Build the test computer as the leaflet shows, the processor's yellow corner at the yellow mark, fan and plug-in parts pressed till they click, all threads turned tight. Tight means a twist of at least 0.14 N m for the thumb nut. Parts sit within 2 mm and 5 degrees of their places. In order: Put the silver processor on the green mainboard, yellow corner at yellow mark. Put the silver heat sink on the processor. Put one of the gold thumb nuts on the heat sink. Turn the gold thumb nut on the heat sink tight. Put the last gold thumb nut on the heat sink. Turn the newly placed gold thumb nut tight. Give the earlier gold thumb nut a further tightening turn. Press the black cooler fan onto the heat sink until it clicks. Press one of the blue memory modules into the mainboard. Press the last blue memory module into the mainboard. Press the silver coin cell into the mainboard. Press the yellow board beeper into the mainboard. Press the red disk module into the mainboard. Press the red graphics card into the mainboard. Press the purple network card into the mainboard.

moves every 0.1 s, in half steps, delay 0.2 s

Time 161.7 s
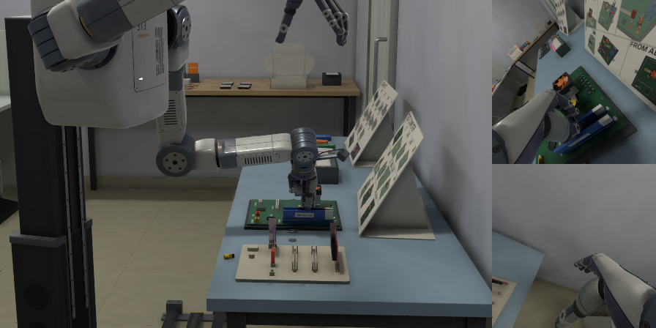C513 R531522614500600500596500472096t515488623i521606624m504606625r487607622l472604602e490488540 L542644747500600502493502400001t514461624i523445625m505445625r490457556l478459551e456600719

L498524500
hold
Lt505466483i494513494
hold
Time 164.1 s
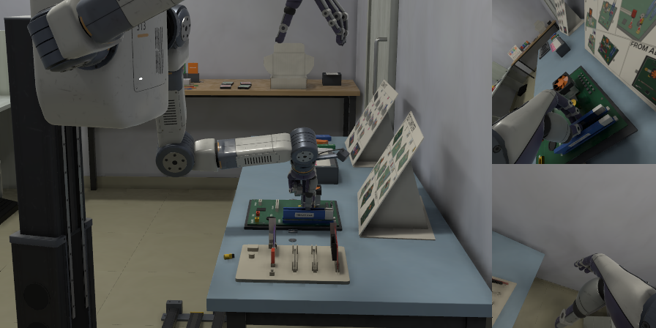C513 R531522614500600500596500472096t515488623i521606624m504606625r487607622l472604602e490487540 L542644747500600502493502400005t515464625i524444626m508444626r490457556l478459551e456600718

Lt500504500i500498500m499498500r500501503l500502505
Lt500504500m499500500r500501506
Li499501500
L500490498t500505501m499501500r500501505l500499503
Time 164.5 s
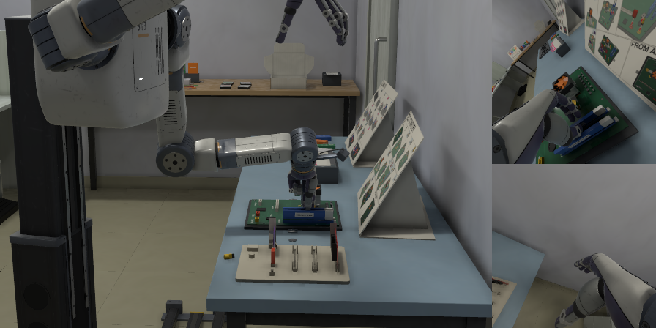C513 R531522614500600500596500472096t515488623i521606624m504606625r487607622l472604602e490488540 L542644747500600502493502400011t515465624i524439625m507439626r490459560l478461555e456600719

L500472498r500500502
L500464498r500500502l501500502
hold
Lt500498500l500500501
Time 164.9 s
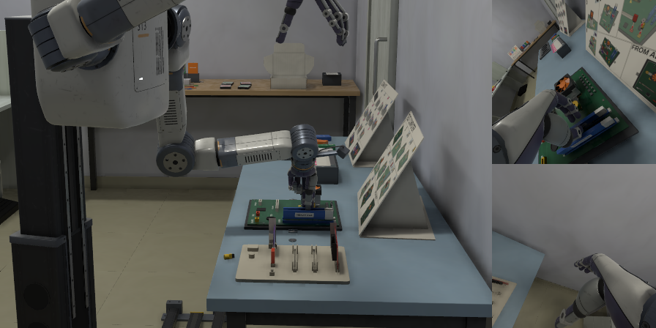C513 R532522614500600500596500472096t515488623i521606624m504606625r487607622l472604602e490488540 L542641747500600502493502400014t515469624i523440625m506440626r490460565l478460558e456600719

L500500500l500500501
Lt500497500
hold
Lt499504501i500493502m500503497
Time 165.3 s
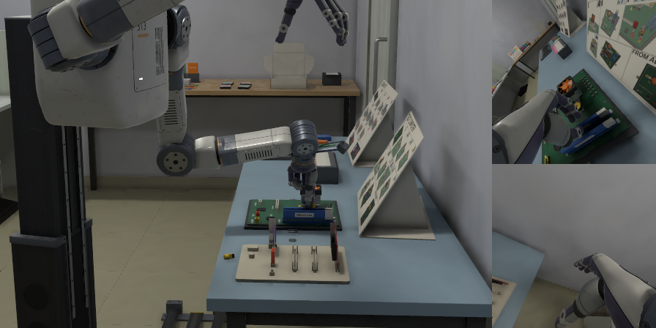C513 R531522614500600500596500472096t515488623i521606624m504606625r487607622l472604602e490488540 L541639747500600502493502400013t515468624i523440625m506440626r490459566l478460559e456600719

Lt499518502i498479503m499513485
Lt499534501i495465501m499518467
Lt500539498i495463497m500511459
Lt501529496i495475495m501502467
Li496488496m501499481
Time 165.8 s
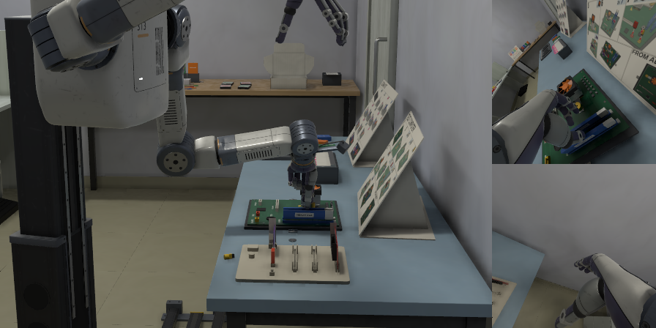C513 R531522614500600500596500472096t515488623i521606624m504606625r487607622l472604602e490488540 L541639747500600502493502400032t514483627i522419629m505453610r490459566l478460559e456600719

hold
Li498497499
hold
hold
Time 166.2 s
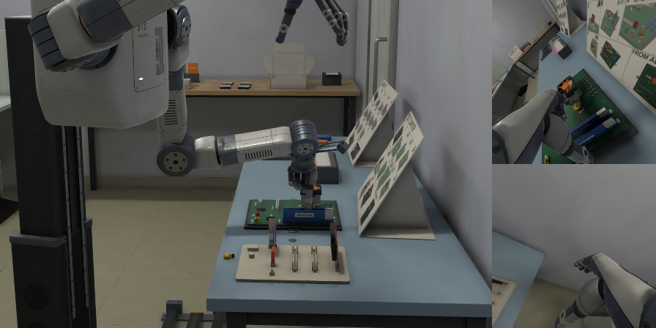C513 R531522614500600500596500472096t515488623i521606624m504606625r487607622l472604602e490488540 L541639747500600502493502400069t515511623i516398625m506456575r490459566l478460559e456600719

hold
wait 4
L497500492500506500500t500485501i500510501
L493498481500512500500t500482498i500511501
L488498467500522500500t500484495i500513500
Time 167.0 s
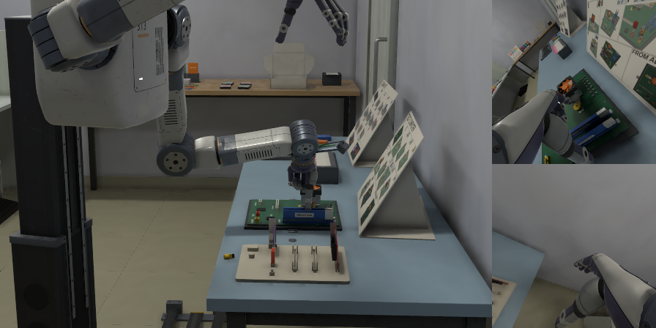C513 R531522614500600500596500472096t515488623i521606624m504606625r487607622l472604602e490488540 L541639747500600502493502400071t515512623i515395624m506457575r490459566l478460559e456600719

L484496458500530500500t500488488i500513490e460494515
L481496450500536500500t500489485i500514484
L481494446498540500500t501487488i501511484
L478496442498542500500t501489493i501510491
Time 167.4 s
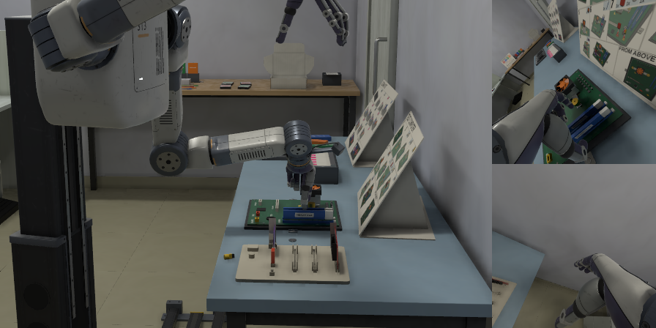C513 R532522614500600500596500472096t515488623i521606624m504606625r487607622l472604602e490488540 L540639741500600502480502402043t516492618i515412623m506457575r490459566l478460559e451599720

L480496442498542500500t500498498i501506497
L480494442498542500500t501496500i501505500
L480494442498542500500t500500499i500501500
L478496442498542500500t500492498i501507498m500500498r500500498l500500499e466478529
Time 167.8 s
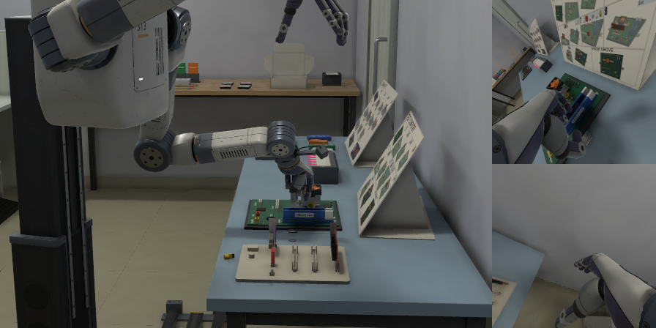C513 R531522614500600500596500472096t515488623i521606624m504606625r487607622l472604602e490488540 L536638731500600502454502411023t517479606i516426608m506457575r490459566l478460559e442597723

L478502444498540500500t499501499i500502499m500500499r500501500l500501500
L481518446498538500500t500494499i501509497m500500498r500500498l501500499
L481536452498534500500t500502501i500499501m500500501r500500501l501500501
L488548467500524500500t501497500i501503500m500500499r500500499l501500500
